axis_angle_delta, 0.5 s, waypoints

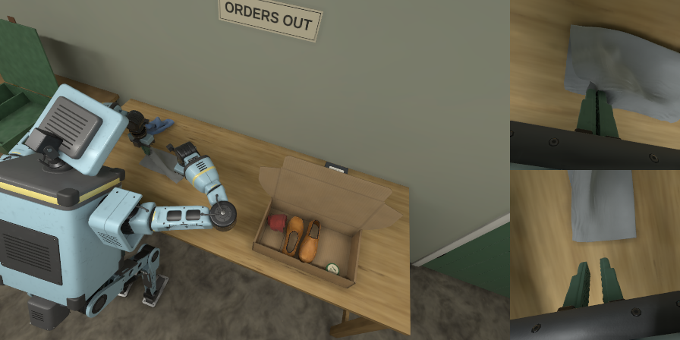R 416 -281 113, 20 29 -94, 98 -10 18, 16. L 483 -39 87, -1 0 -100, -9 -100 0, 2. Base. Camera -200 -740 1071, 60 11 -79, 26 -96 6

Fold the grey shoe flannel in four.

right position: 0.0 0.0 0.0
left position: 2.4 -1.3 1.4; rotation: -0.04 -0.94 -0.34 0.1; gripper: 0.0
base: 0.0 0.0 0.0
